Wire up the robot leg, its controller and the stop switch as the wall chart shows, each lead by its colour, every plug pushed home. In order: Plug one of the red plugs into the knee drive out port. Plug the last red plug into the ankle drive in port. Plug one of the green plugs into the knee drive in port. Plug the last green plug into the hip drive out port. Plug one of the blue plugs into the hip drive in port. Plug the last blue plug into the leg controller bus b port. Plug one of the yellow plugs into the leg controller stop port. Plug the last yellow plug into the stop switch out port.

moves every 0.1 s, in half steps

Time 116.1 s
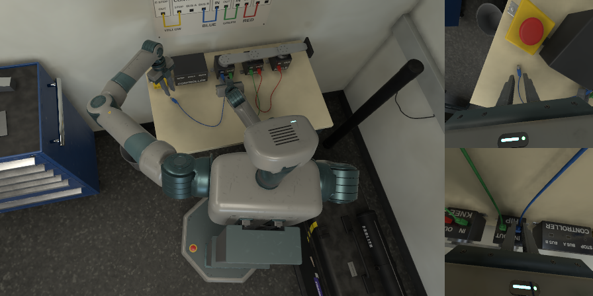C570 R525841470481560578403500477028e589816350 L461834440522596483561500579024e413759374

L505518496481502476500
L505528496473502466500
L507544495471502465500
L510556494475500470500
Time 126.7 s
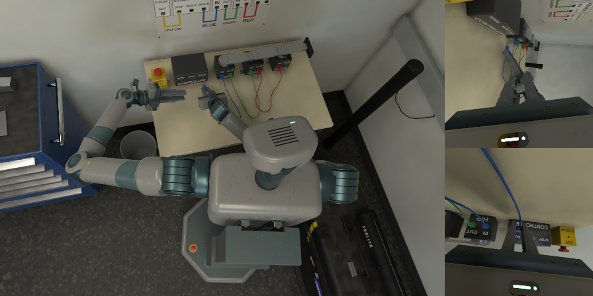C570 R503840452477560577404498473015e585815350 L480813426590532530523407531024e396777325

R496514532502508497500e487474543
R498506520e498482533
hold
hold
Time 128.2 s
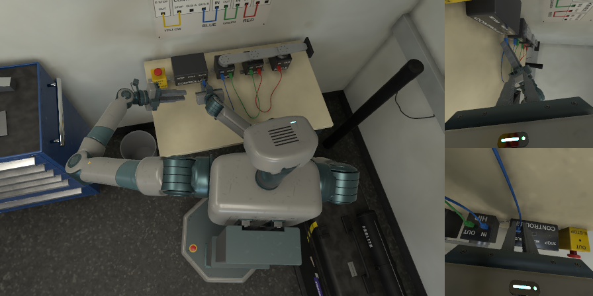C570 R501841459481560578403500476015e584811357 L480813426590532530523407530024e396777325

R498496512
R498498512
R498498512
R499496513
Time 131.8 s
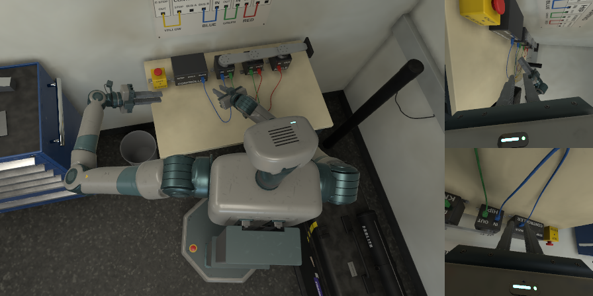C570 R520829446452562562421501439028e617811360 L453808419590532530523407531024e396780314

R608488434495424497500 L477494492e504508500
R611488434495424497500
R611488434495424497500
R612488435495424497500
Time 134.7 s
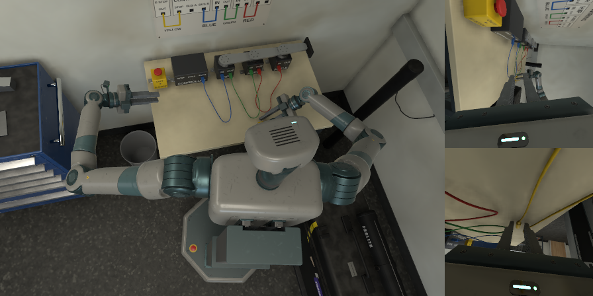C570 R575848412431569477532500405028e672781362 L451808419590532530523407530024e397780314

hold
R501500498500500500472
hold
hold
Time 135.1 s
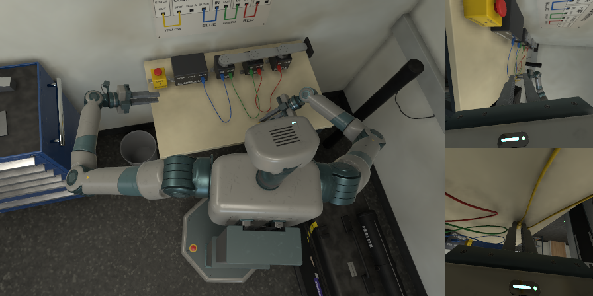C570 R575848412431569477532500405013e672782362 L451808419590532530523407530024e397780314

R501498498
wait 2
Re501488510
Re507472520
Re512456527
Re512450532
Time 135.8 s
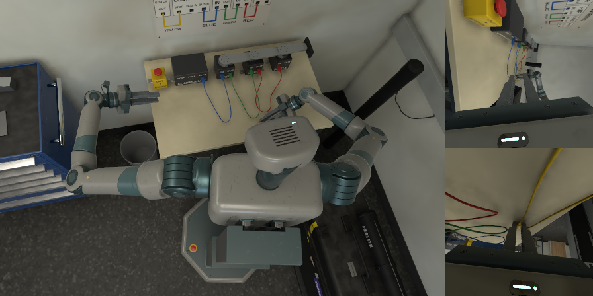C570 R575848412431569477532500405013e673778364 L451808419590532530523407530024e397780314

Re509448533
Re506448533
Re504448534
Re501450535
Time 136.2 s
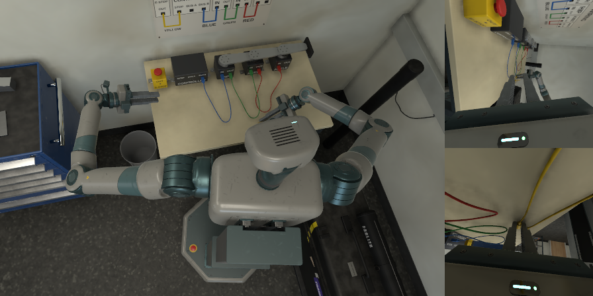C570 R575848412431569477532500405013e675770369 L451808419590532530523407530024e397780314

Re499450534
R504492497
R504482497
R501462498500502500500
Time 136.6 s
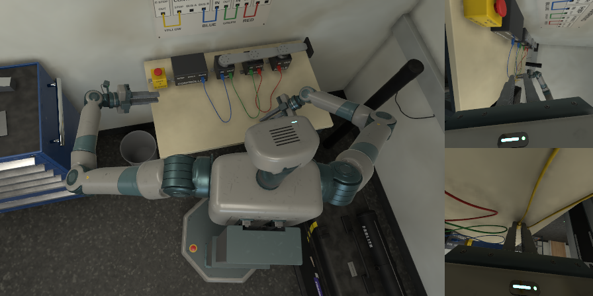C570 R575847412431569477532500405013e675763373 L451808419590532530523407531024e397780314

R496440500
R478424506500510500500
R455420514500522500500
R425430524500536500500e496462523
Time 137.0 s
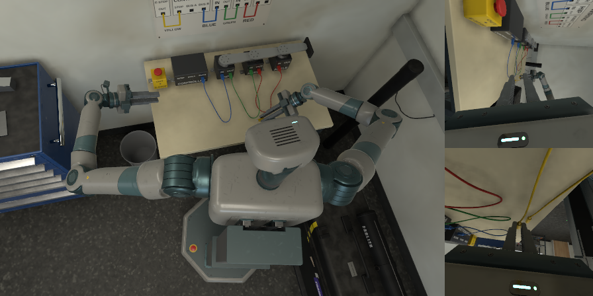C570 R572837413431569480527500404013e677758373 L451808419590532530523407530024e397780314

R400444535500550500500e480460539
R390456537499554502500e464462551
R395464535501550503500
R405468529501546503500
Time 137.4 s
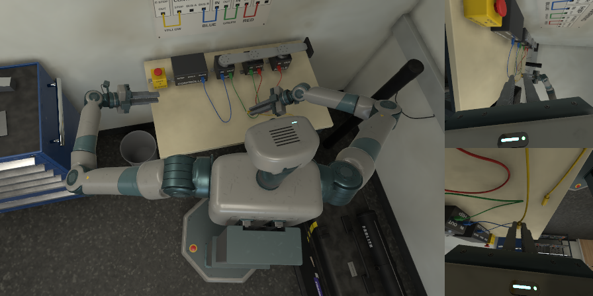C570 R557830419428570499501500400013e674752380 L451808419590532530522407531024e397780314

R412472526501542503500e451494542
R413472524499542502500e451540523
R410474525499542502500e446584506
R404474531502548501500e433606501
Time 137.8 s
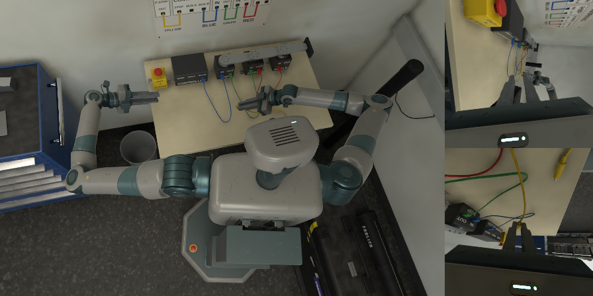C570 R542826423430570514479499402013e666755385 L451808419590532530523407530024e397780314

R394476541502556501500
R381482548502562501500
R375494551502566501500
R371508549502568501500
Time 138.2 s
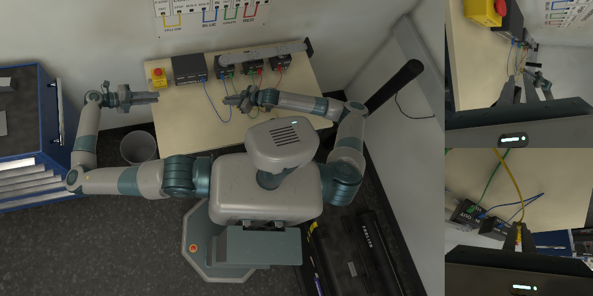C570 R524824429437570534452499412013e649773386 L451808419590532530523407531024e397780314

R372522548502568501500
R374530544502568501500e297596489
R374534544503566499500e288576482
R374536541503566499500e280556475
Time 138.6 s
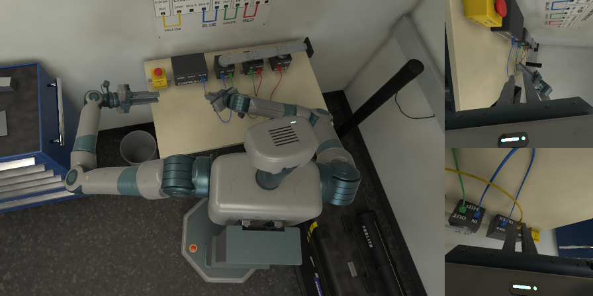C570 R504828437453570554424499435013e619788385 L451808419590532530523407531024e396780314

R374536541503564499500e272536468
R378536542501562498500e275516463
R390536541501554498500e289492464
R408534542501544498500e319470474
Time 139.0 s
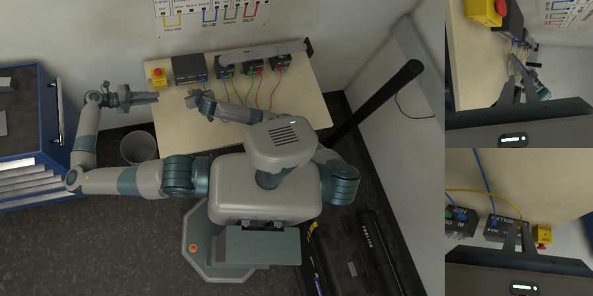C570 R484834444473570567407499463013e585793380 L451808419590532530523407531024e397780314

R435528542500530500500e365464484
R461522540500518500500e410464493
R482516531500508500500e446470502
R493510521e470474508
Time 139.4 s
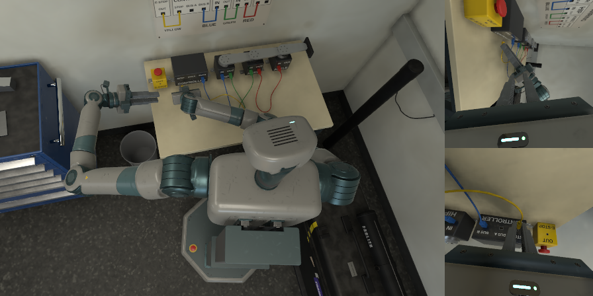C570 R475838450483570570403499476013e568788378 L451808419590532530523407531024e397780314

R499504511
hold
hold
hold
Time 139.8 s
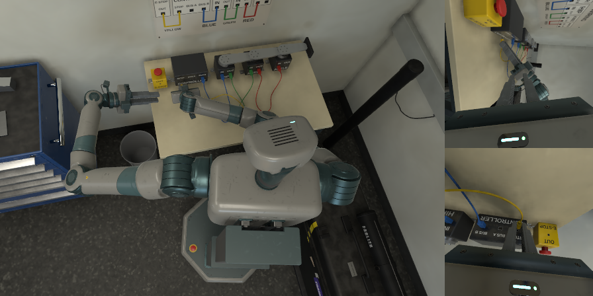C570 R474839453483570570403500477013e567786379 L451808419590532530523407530024e397780314

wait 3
R502496501
R501494503
R501490507
R500490509
R499492511
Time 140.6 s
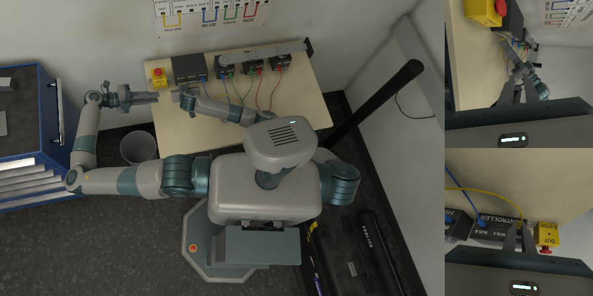C570 R474839454483570570403500477013e567785380 L451808419590532530523407531024e397780314

R498494512
R498496512
R498496512
R499496513e486482508
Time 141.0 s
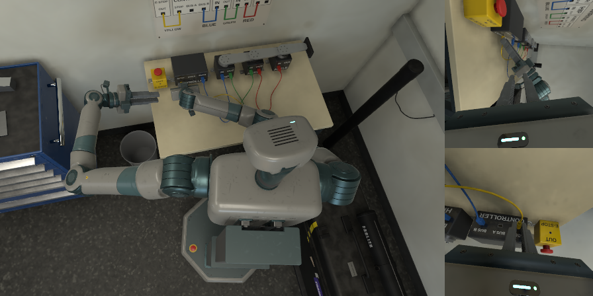C570 R474839456483570570403500477013e565784380 L451808419590532530523407530024e397780314

R499496513502500501500e487478511
R498496515e488474514
R497496517e486476513
R496496519 L501498498
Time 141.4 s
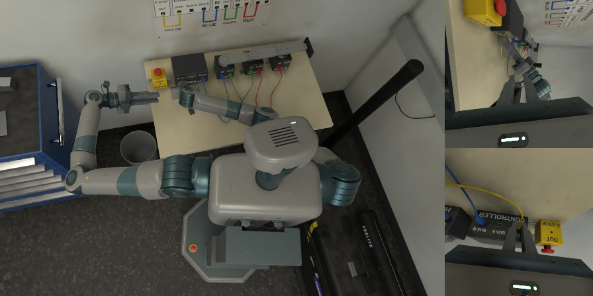C570 R473839457484570569403500477013e564781382 L451807419590532530523407530024e397780314

R497496521
R496496523e483482506
R496496523e486478508
R495496525e482474508
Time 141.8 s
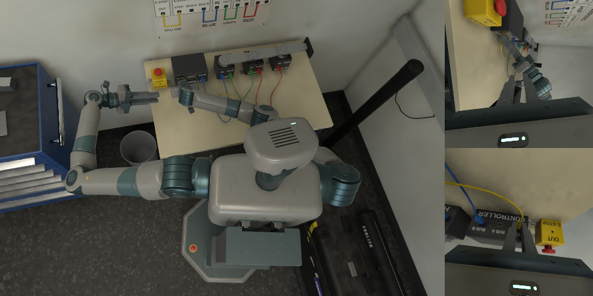C570 R473839459484571569403500477013e563778383 L451807418590532530523407530024e397780314

R503498499500500500500e497500498
R501498498
hold
hold
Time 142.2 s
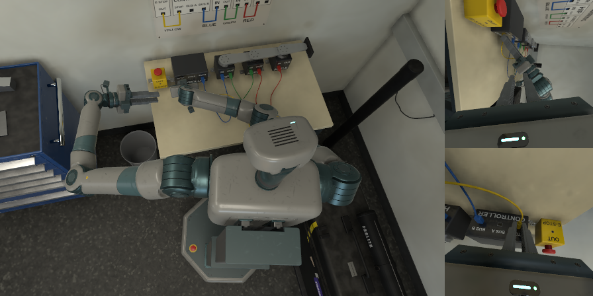C570 R473839459484571569403500477013e563778383 L451808419590532530522407531024e397780314

hold
hold
R501498498502500501515
hold
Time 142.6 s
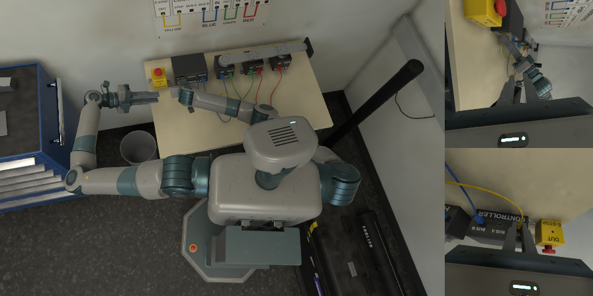C570 R473839459484571569403500477023e563778383 L451808419590532530523407530024e397780314

hold
hold
hold
R505492491
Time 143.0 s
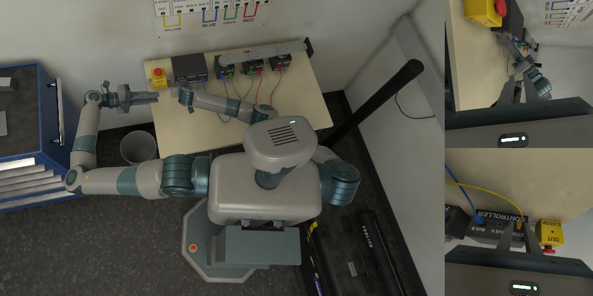C570 R473839459484570569403500477028e563779383 L451808419590532530523407531024e396780313

R507482483
R519466470
R538452457
R567448455 L512498495499502502500
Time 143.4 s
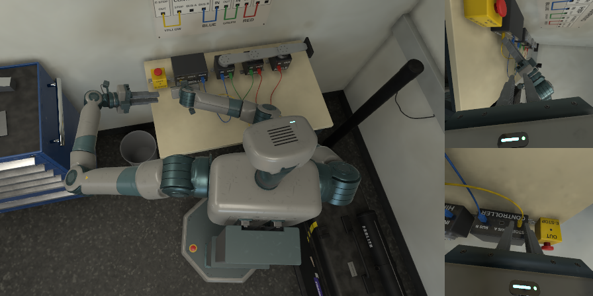C570 R475835455484570569403500477028e568780384 L451808419590532530522407531024e396780313

R596452460502500501500e606516528 L525500493495504504500
R624462471e628516529 L551506487488508509500
R642470479e642514525 L581510483479514513500
R651476484503500499500e647514516 L607516477470518520500
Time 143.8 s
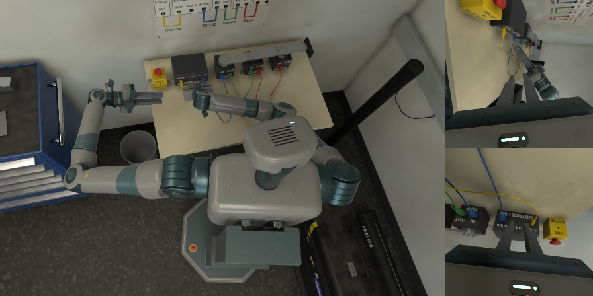C570 R491828450483570570403500477028e587783389 L457809418590536525527410534024e396779316

R655478486e649510508 L628518473467522523500
R655480489504500500500e649506501 L637522469465524526500
R656480487e650500495 L639522468462524527503
R656480487e649496488 L641522469464524528500
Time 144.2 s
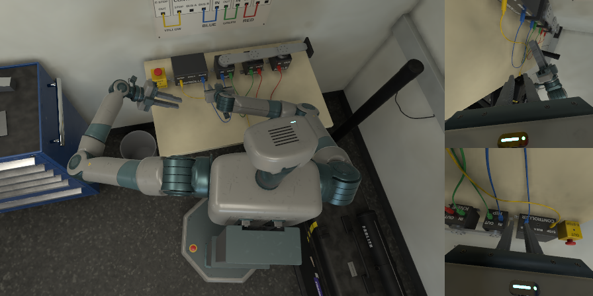C570 R515825448483568571403500476028e611784389 L478812414586550505543422546027e398778328

R656480487502502501500e649490480 L641522469463524530500
R655480489504502500500e648486473 L644522468464524531500
R655480489e648480466 L643522470464524531500
R654480488e646474460 L643522470464524531500
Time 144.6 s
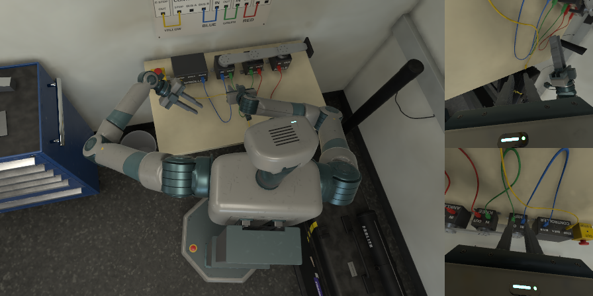C570 R539823447483567572403500477028e635783386 L500816409577562483560441554027e408783346

R655480486502500501500e646468453 L641520469464522531500
R655478486503500502500e646462444 L642520467466522532500
R653478485e644458436 L644520468468522532500
R653478485504500500500e639452429 L644522468468520532500
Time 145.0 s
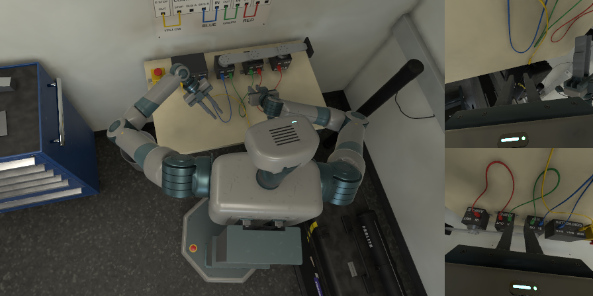C570 R560820445482566573403500477028e658777378 L519820405565567464573460555027e427787366

R652480487e633448423 L643522470469520535500
R647482488503500499500e623444420 L641526469470518533500
R635482489e610444422 L638530470472518533500
R607484489502500501500e585452435 L629540471478514527500
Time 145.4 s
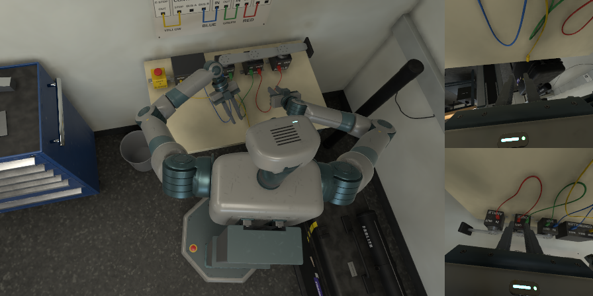C570 R587817444482565574403500477028e678769365 L545824401545569443585486551027e452788381

R577488490e559464453 L616546473483512522500
R543492492 L588542478489508515500
L559532485492504509500
R505496498 L532520493
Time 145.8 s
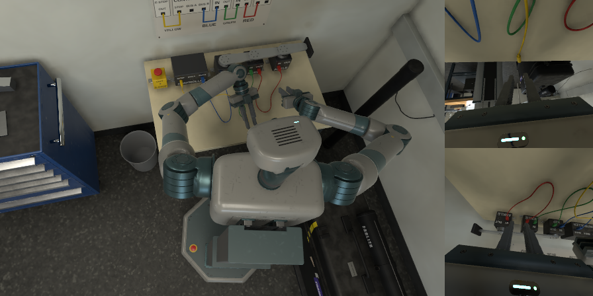C570 R597816443482564574403499477028e686764359 L561831397534568435589500546027e472789387

L515510494
hold
hold
hold
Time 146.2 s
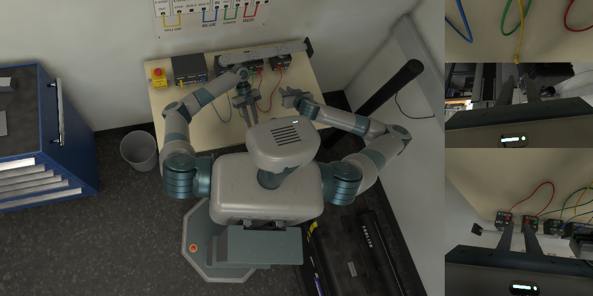C570 R597815443482564574403499477028e687764359 L563833397534568435589501547027e474789387

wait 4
R497498498 L497498498
R493498496 L495498497
hold
hold
